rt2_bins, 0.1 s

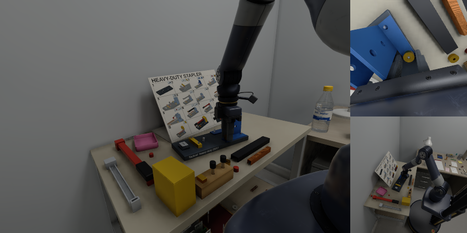R 492 -95 42, 0 0 -100, -98 20 0, 33. Camera 24 268 318, 90 -31 -31, -35 -93 -8

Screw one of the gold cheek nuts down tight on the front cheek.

0 128 128 128 128 128 166 164
